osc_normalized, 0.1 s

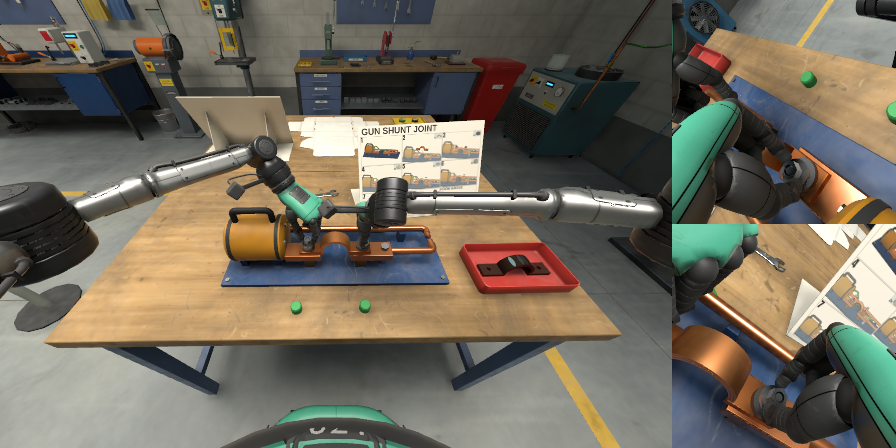R 480 -66 103, 0 0 -100, 100 5 0, 8, tips 17 30 125, 15 62 126, 7 45 63, -10 43 56, -22 42 51. L 478 75 104, -1 1 -100, 44 90 1, 8, tips 15 -32 124, 15 -65 126, 7 -45 63, -10 -43 56, -22 -42 51. Base. Head 0 42. Camera 102 1 521, 71 0 -70, 0 -100 0

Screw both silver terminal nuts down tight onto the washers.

[0.000, 0.000, 0.000, 0.002, 0.001, 0.280, 0.69, -0.005, -0.017, -0.003, -0.003, 0.017, -0.003, 0.000, -0.001, 0.012, 0.002, -0.006, 0.015, -0.002, -0.006, 0.016, -0.004, -0.001, 0.001, 0.001, 0.003, 0.284, 0.74, 0.000, 0.000, 0.000, -0.001, -0.008, -0.003, 0.000, 0.000, 0.000, 0.000, 0.000, 0.000, 0.000, 0.000, 0.000, 0.000, 0.000, 0.000, 0.000, 0.000]
